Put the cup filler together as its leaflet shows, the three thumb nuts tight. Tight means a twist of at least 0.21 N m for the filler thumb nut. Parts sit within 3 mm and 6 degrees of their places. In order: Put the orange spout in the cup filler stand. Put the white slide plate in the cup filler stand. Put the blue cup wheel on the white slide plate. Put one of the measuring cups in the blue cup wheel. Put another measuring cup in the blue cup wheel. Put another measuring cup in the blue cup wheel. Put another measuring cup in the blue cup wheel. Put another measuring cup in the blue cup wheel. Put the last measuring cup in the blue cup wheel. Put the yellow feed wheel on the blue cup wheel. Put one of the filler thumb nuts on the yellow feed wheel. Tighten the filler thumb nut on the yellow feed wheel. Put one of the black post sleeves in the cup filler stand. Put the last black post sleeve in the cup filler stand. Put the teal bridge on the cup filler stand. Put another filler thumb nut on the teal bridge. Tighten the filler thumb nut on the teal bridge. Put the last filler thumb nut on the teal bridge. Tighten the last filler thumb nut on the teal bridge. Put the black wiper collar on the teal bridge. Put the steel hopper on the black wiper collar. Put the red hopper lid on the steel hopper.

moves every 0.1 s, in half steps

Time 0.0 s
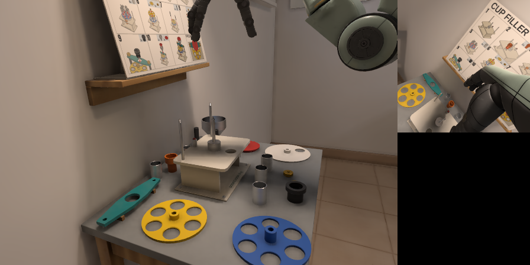C519 R513493417500600500401500516115t519487648i527625649m505626650r484626645e581503378

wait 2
Ri501500500m501500500r500488501
Ri502500500m502500500r500451492
Ri503500500m502500500r502430465
Rm502500500r503439437
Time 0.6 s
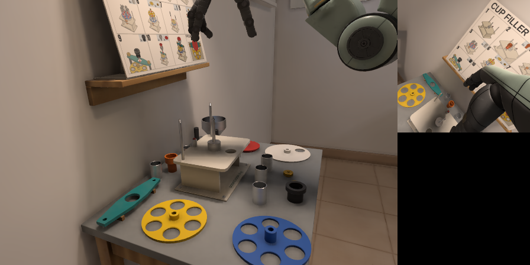C519 R513493417500600500401500516115t519487648i529625649m507626650r483577636e581503378

Rr504471444
hold
Rr500500491
Ri500499500
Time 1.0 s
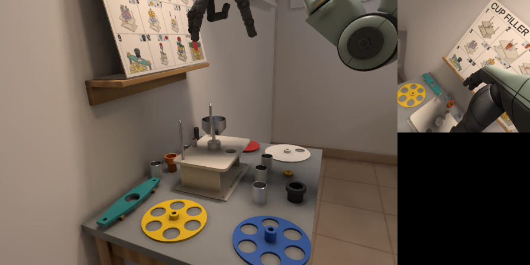C519 R513493417500600500401500516115t519487647i530625649m508626650r487548581e581503378

R496504501500504500500t500504501i500494501m500496500
R491510506500510502500t500507501i500491501m500493500
R484524507502516502500t500510501i500489500m500490500
R482544509502520502500t500510500i500489500m500489500
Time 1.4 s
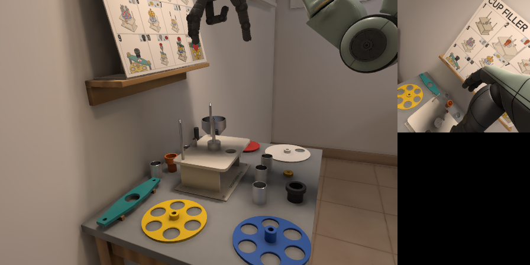C519 R512495418499600500402499522108t520492649i530617650m508621650r487548580e581504376

R480568510502524502500t500510500i500490500m500489500
R477586512502528502500t500511500i501490500m500489500
R475596512502530502500t500511500i500489500m500489500
R475600512502528502500t500511500i500489500m500489500
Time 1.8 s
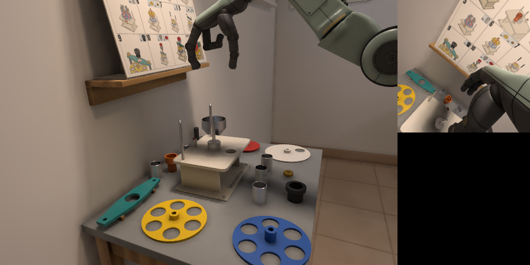C519 R506513421498600501410498543078t520507649i531602650m508605650r487548580e587510367

R475598514502528502500t500511500i500489500m500489500
R471598515502528502500t500510500i500495500m500489500
R464594518502528502500t500508500i500495500m500495500
R459590523502528502500t500502500m500496500
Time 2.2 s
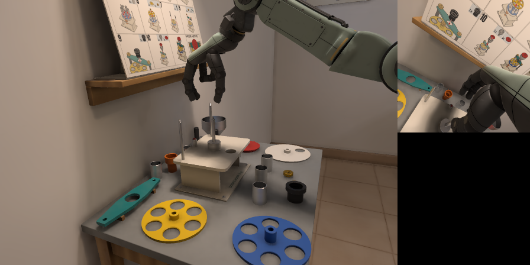C519 R500535424498600501421498561054t520519649i531592650m508592650r487548580e590512361

R450586527502526500500t500503500
R445582532502526500500i500498500m500497500r500500499
R441572533502524502500t500510499i500495499m500494499r500500497
R440562535502522502500t499500500i501500500m500499500r500500499
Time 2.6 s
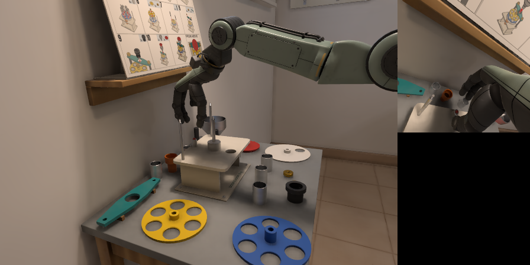C519 R490551430498600501432498573049t520522649i530589650m508590650r487548580e583509363

R443554534502520500500t500499500i500502500m500501500r500500501
R452548529500520500500
R458546527500518500500
R463546525500516500500
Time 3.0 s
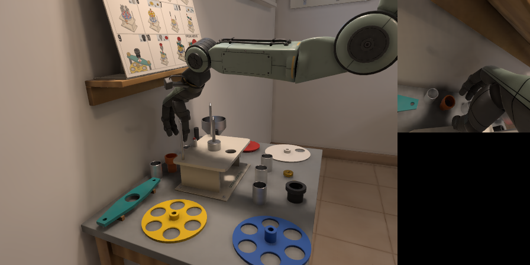C519 R478564438499600501445499584049t519522649i531590650m508590650r487548580e571502369

R470546521500514500500
R477546516500514500500
R481542513500512500500
R486536510500510500500
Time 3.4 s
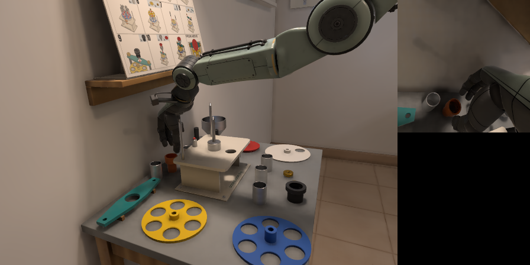C519 R473573441500600500453500588049t520522649i530590650m508590650r487548580e560493374

R491528506
hold
R500502502500502502500
hold
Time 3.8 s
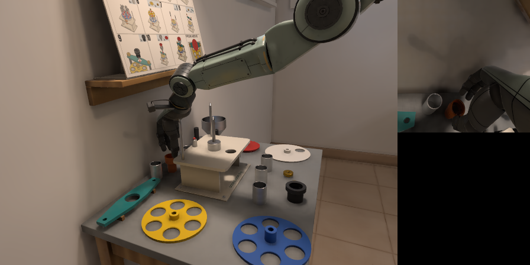C519 R471578443500600500457500590049t520522649i530590650m508590650r487548580e557489376

hold
hold
R500498500e503510496
Re507522493
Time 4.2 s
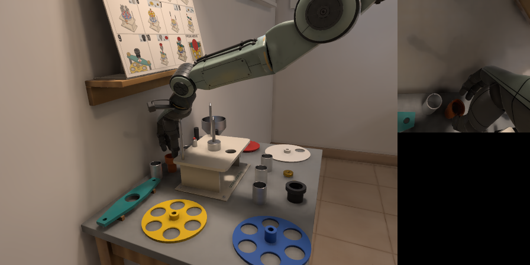C519 R471578443500600500457500590049t520522649i530590650m508590650r487548580e557490376

Re510532492
Re510538492
Re510544492
Re510548492
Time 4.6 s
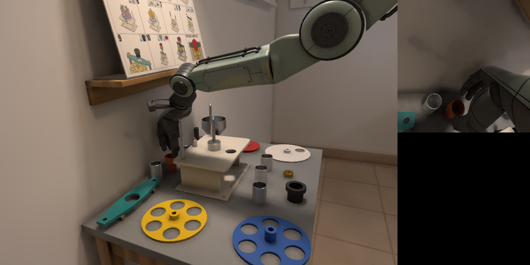C519 R471578443500600500457500590049t520522649i530590650m508590650r487548580e559498374

Re509548494
Re507548495
Re505546495
Re503542496
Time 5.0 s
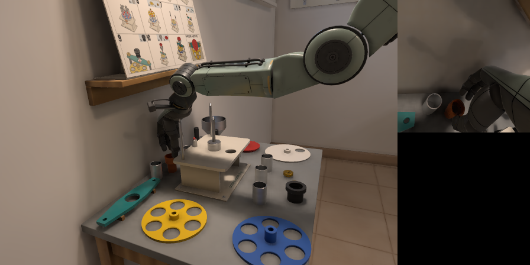C519 R471578443500600500457500590049t520522649i530590650m508590650r487548580e561509373

Re502538498
Re500532498
Re500526498
R500502500e500518500
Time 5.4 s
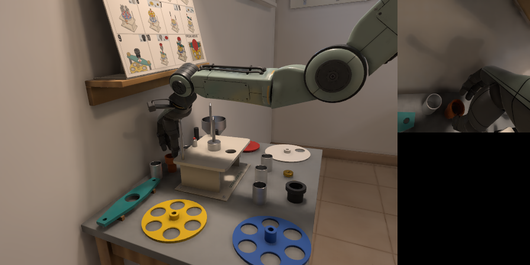C519 R471578443499600500457500590049t520522649i530590650m508590650r487548580e562516373

Re498512500
hold
hold
R500502498
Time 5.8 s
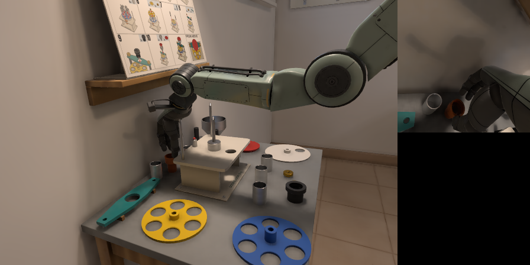C519 R471578443500600500457500590049t520522649i530590650m508590650r487548580e562518373

R498514498
R498526500502500498500t500502500i500498500m500498500
R498528500t500505500i500495500m500495500
R500526500t500509500i500492500m500492500
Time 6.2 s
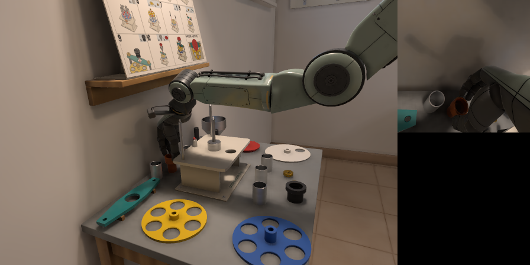C519 R471582443500600500457500590047t520523649i530590650m508589650r487548580e561517373

R500516500t500510500i500490500
Rt500504500i500495500m500495500
Ri500499499m500499499r500500499
Rt501510497i499497498m500496498r500500497
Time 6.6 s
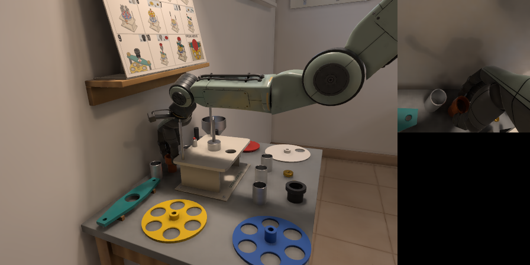C519 R471584443500600501457500590037t519527649i531584650m508584650r487548580e561517373

Rt502517495i499494498m500493497r500500496
Rt502517496i499492499
Ri499491498m500491497r500500496
Ri499491498
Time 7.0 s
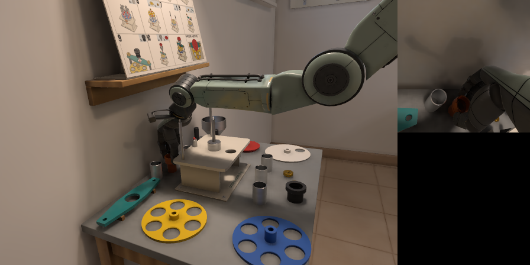C519 R471585443500600501457500590035t520529648i531583650m508583649r487549575e561517373

Rt500516496r500500497
Rm500492498r500501497
R500496500
R502482498r500501497
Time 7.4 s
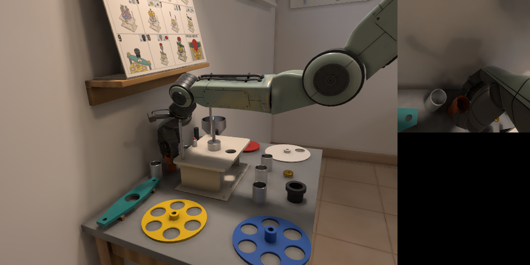C519 R471584443500600501457500590035t520529648i531583650m508583650r487549571e561517373

R505466495500498502500
R512448488500494502500r500501497
R520432481500492502500
R526422472500494502500
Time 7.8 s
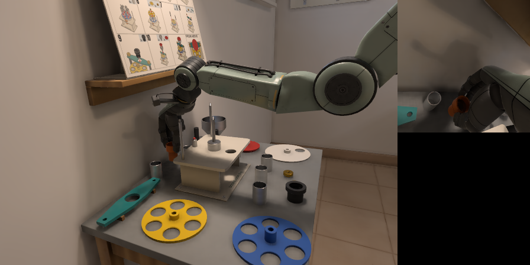C519 R474571440498600501453498588035t520529648i531583650m508583650r487550568e566521370

R531420465499494504500t501516496r499501499
R540422459499498504500
R548426452500506502500
R555432447500512500500
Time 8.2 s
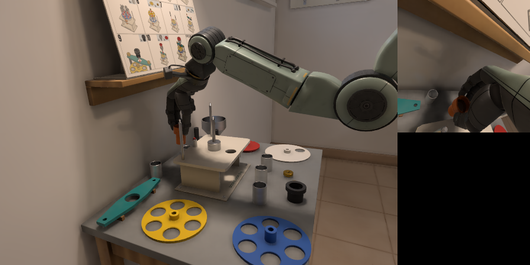C519 R482556431495600501454496589035t520529648i531583650m508583650r486551567e573528365

R559440446498518498500
R564446445498524498500
R567452448498530498500
R570464454497532495500
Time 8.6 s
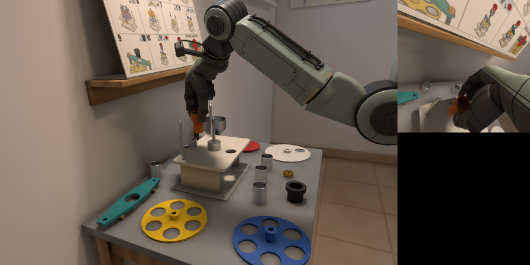C519 R496544420495600502470496595035t520529648i531583650m508583650r486551567e578532358

R568478466497532495500
R565496480499532496500
R563512492499534496500
R554530504497532495500
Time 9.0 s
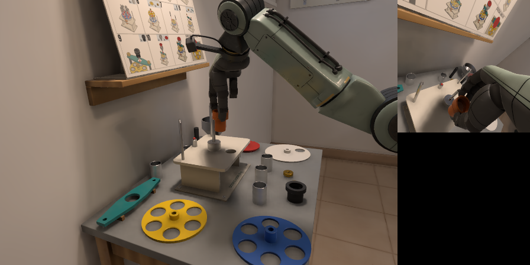C519 R512543414497600502497498600035t520529648i531583650m508583650r486551567e583534354

R542542516497528495500
R528554524497524495500
R515562529499520496500
R507556526498516498500
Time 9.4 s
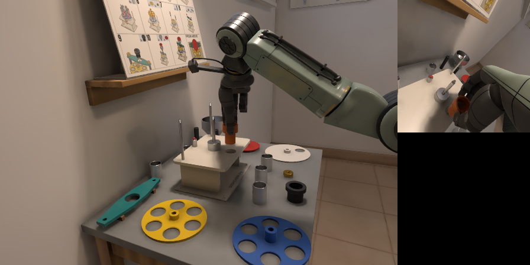C519 R517555420500600500514500599035t520529648i531583650m508583650r486551567e586535354

R503540517
R500522508500504500500
hold
R500500500
R500500500
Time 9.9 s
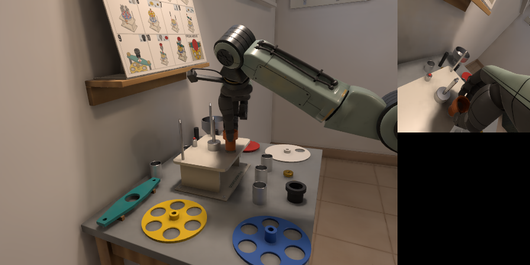C519 R517559421500600500517500599035t520529648i531583650m508583650r486551567e587536355

hold
R500502500500500498500
R500504500503500496500
R500508502
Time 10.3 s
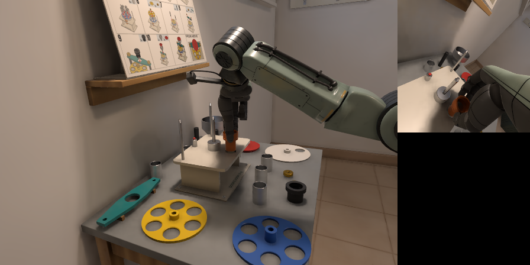C519 R517560422502600501517499599035t520529648i531583650m508583650r486551567e586536354

R500514502500500498500t502516496
R500526500
R500538500
R500538500
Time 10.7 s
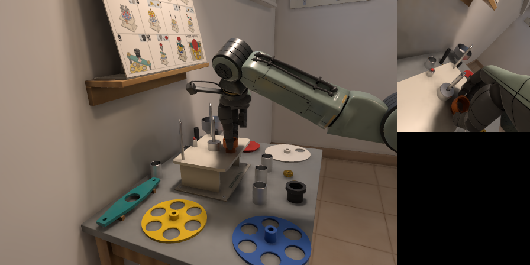C519 R517565422502600501517499599035t520529648i531583650m508583650r486551567e588536354

R500530500
R500516500
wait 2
Rt501511498i499495499m500495498
Rt500503500i500499500m500499500
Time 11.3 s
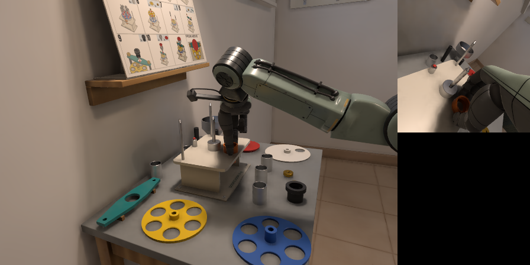C519 R517569422502600501517499599035t520529648i531583650m508583650r486551567e589536353

Rt500499500i500501500m500501500
hold
R500502498t500499500i500501500m500501500
Ri500501500m500501500
Rt500496500i500504500m500504500
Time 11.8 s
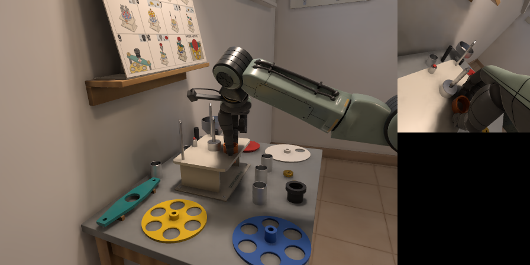C519 R517569422502600501517499599039t520527648i531585650m508585650r486551567e589536353

hold
Rt500495500i500502500
hold
R500496500i500499500
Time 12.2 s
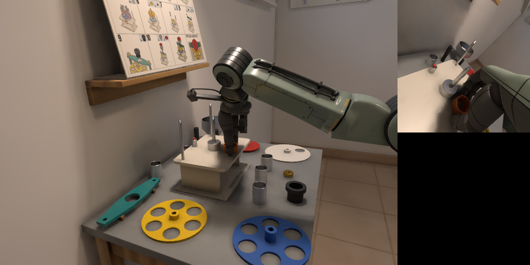C519 R517569422502600501517499599046t520524648i531588650m508589650r486551567e589537353

R500482500
R500468502r500499503
R503464505t500501500i500501500r501498507
R507468505500498500500r501497508
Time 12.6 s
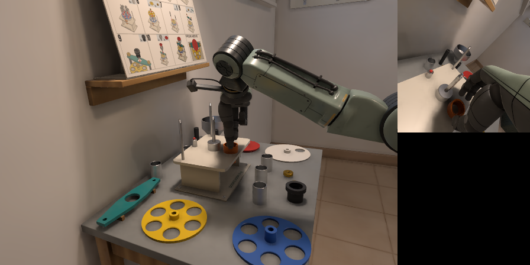C519 R518563422502600501516499599047t520523648i531588650m508589650r486550572e588536354

R506484503r501498508
Rt499500500r500499505
Rr500500504
hold
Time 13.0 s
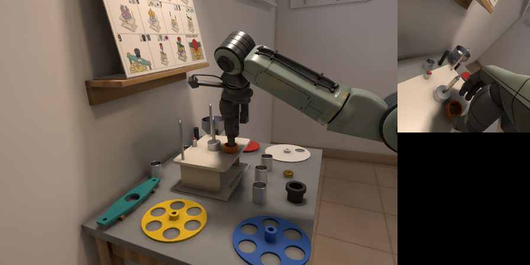C519 R518562422502600501516499599047t519523648i531589650m508589650r487548579e588536354

Ri500501500
Rt500494502i498508502m499493496
Rt500483502i495520502m498478482
Rt500475501i493525501m499466460
Rt501474499i492527497m501472452
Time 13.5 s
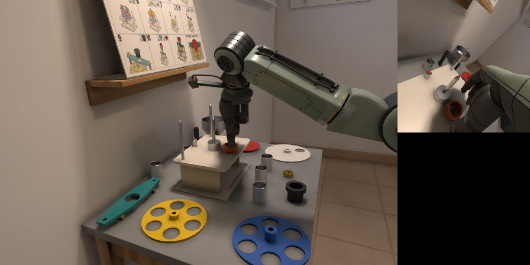C519 R518562422502600501516499599060t519508651i527608652m506566630r487548580e588536354

Rt500479497i493518496m502487460
Ri496509497m501497483
Rm500499493
Rm500500497
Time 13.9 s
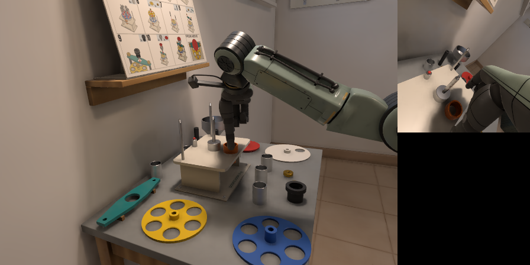C519 R518562422502600501516499599081t519488648i520622649m508552593r487548580e588536354

hold
Rt500504501i499499500
R509492506500498500500t500508501i499495500
R519486516500494502500t500511501i499493500
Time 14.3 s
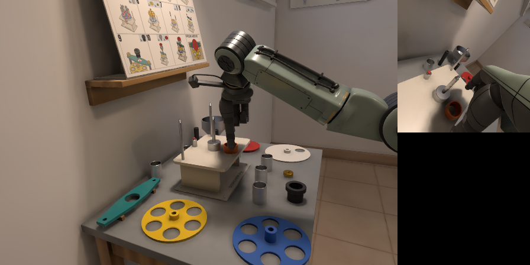C519 R518562423502600501515499599078t519490648i520619650m508552590r487548580e588536354

R530492524502490502500t500511500i500493499
R539504528502488502500t500511500i500495499
R541512530500488502500t500511500i500494499
R539516530499488504500t500509499i500492500
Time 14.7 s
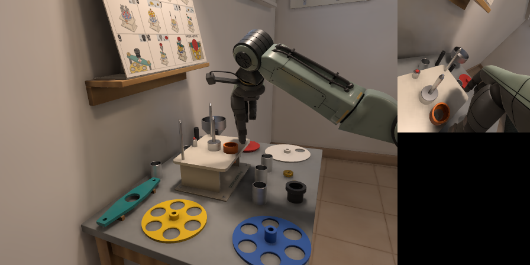C519 R527561429501600501507499600057t519505649i519609650m508552590r487548580e595538354

R539520530501488504500t500510493i500490496
R539520530502488502500t501511486i500489490
R539520528500488502500t502510483i502490485
R539522528500490502500i503491485
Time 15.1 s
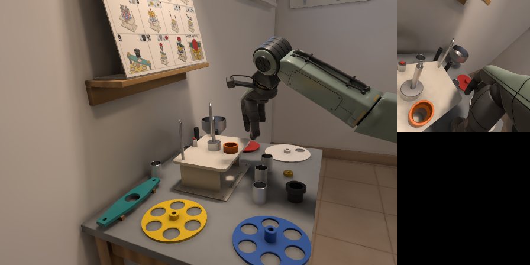C519 R534565435498600501498499600037t520518639i519596643m508552590r487548580e602540352

R539524528502490502500t501505492i502491490
R537522530502488502500t501507497i502491496
R537522528500488502500t500504498i500497498
R537522528500488502500i500497500
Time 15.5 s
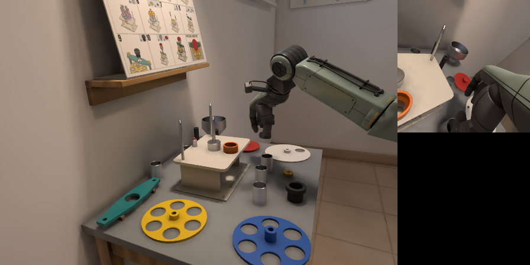C519 R542570441497600500489499599024t522526629i523585631m508552590r487548580e607541351

R539524528502488502500
R539524528501490504500t500502500
R537524528499490504500t500501500i500499499m500500499
R537524530500488502500t501504499i501496498m500500498r500500498
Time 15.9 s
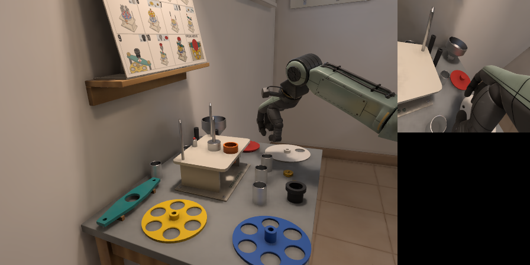C519 R552576448494600499480500598021t522528629i523583631m508552590r487548580e611541350

R537524530500488502500t501501500i500500499m500500499r499500500
R537524528500490502500t500501500i500499500r499500500
R537526528500490502500t500500501i500502501m500500501r500500501
R537526528502488502500i500501501
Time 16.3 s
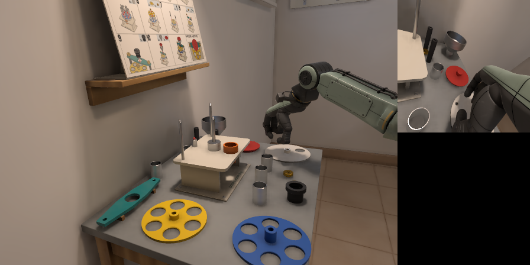C519 R559581453493600498472500596019t522529628i523582630m508552589r486548579e612541351

R537526528502488502500
R537526528500490502500
R536526527500490502500
R534528527500490502500
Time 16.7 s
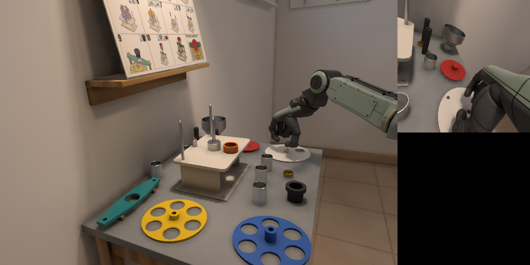C519 R568588460491600497462499593019t522530629i523583630m508552590r487548580e614541354

R530528522500490500500
R527524519500492500500
R516514511
hold
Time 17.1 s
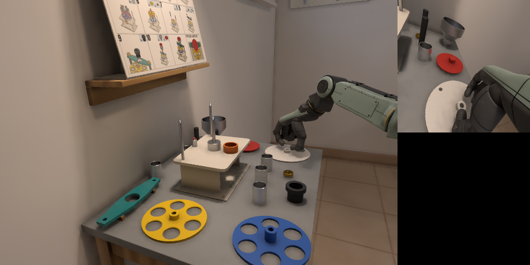C519 R574593464491599496457500590019t522530629i523583630m508552590r487548580e614540357

R500500498500500500500
hold
R500500500
R500508502
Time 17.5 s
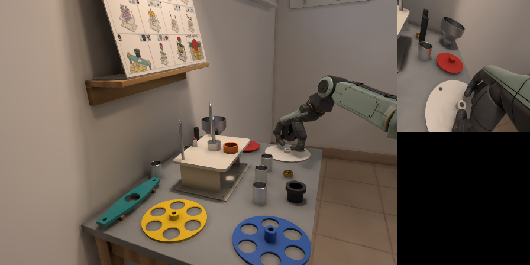C519 R574593464491599496457500590019t522530629i523583630m508552590r487548580e614540357

R500516502t500501500i500499500
R500518500t500505500i500495500
R500516500t500508500i501492500
R500512498t500511500i501490500
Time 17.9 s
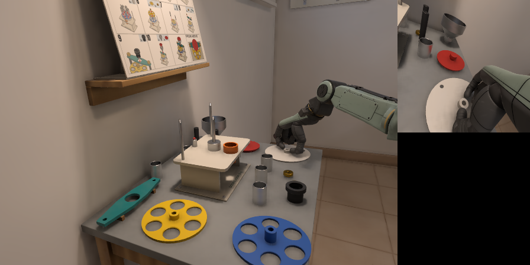C519 R574596464491599496457500590015t522532629i523580631m508552590r487548580e614540357

hold
Rt500497499i500499499
Rt501501497i502493496m500500498r500500498
Rt501508494i502488493m500499496r500500496
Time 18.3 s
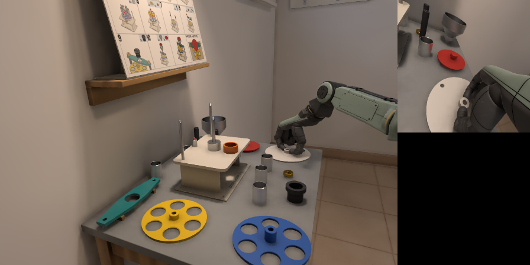C519 R574597464491599496457500590009t522535629i524574630m508552589r487548579e614540357

Rt502513494i503486493
Ri502488494m500500496r500500496
Rt501515494i503485493m500500496r500500497
Rm500500496r500500497
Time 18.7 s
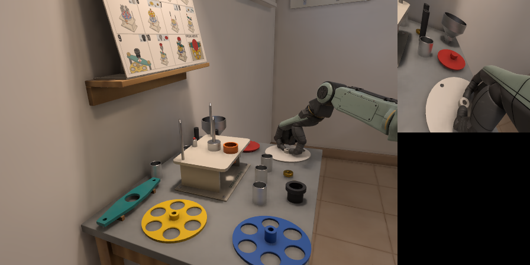C519 R574597464491599496457500590007t523536628i524573630m508552584r487548574e614540357

Rm500500496r500501497
hold
Rm500500496r500501497
R498492500
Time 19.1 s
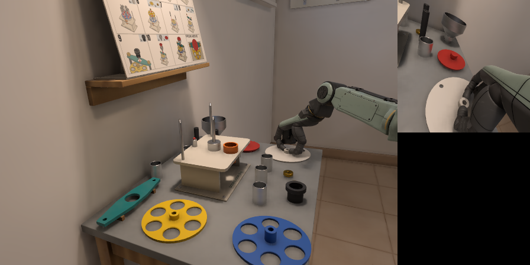C519 R574597464490599496457499590007t522536628i525573630m508552580r487549571e614540357

R496476499m500501497r500501497
R489454494500504500500
R474430485500510500500
R460418474500514500500t502514494i502484492m500501499r500502499
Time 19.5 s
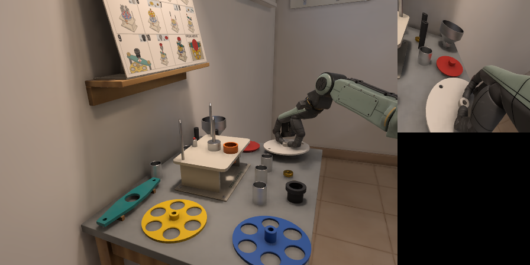C519 R572590463490599496459499591007t522537628i525573631m508553577r487550568e614540356

R449412468498518500500
R442414464498520500500
R436418463500522500500
R432422461500522500500
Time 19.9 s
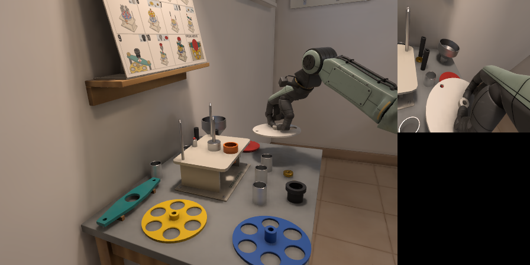C519 R561571456490599498473499596008t522537628i524573631m508554576r487552567e611540354

R429424458498522500500
R427426457498522500500
R425432457498524500500
R421436456498524500500
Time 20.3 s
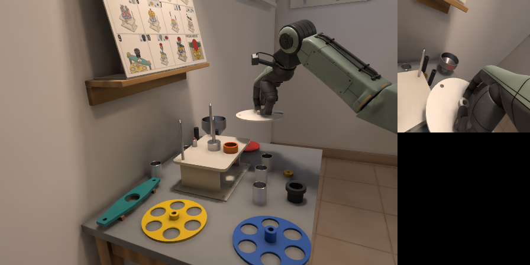C519 R543553446490599500493499600008t522537628i524573631m508554576r487552567e603539358

R417438454498522500500
R413448453500522500500
R409462452500524500500
R407478454498524500500
